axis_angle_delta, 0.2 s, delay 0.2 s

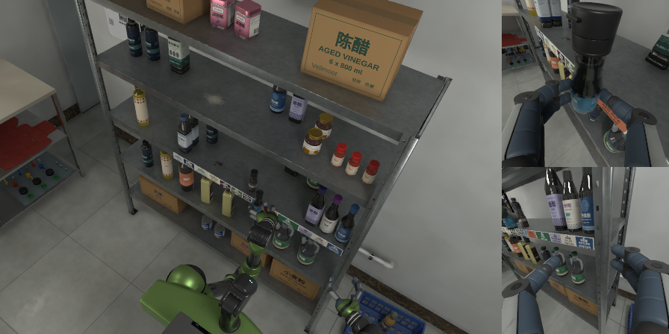R 504 -241 976, 85 52 -9, 52 -85 0, 75, tips 0 -47 146, 12 45 147, -12 45 146. L 592 230 1009, 57 72 -40, 78 -62 0, 36, tips 0 27 145, 12 -26 146, -12 -26 146. Base. Camera -371 -231 2442, 59 32 -74, 55 -83 8

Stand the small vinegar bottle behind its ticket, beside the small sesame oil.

right position: 0.0 0.0 0.0; gripper: 7.5; index: 0.0 0.0 0.0; middle: 0.0 0.0 0.0
left position: 0.6 -3.8 0.0; rotation: 0.01 0.04 -1.00 1.3; gripper: 2.1; thumb: 0.0 -1.6 -0.4; index: 0.0 1.4 -0.3; middle: 0.0 1.5 -0.4
base: 0.0 0.0 0.0
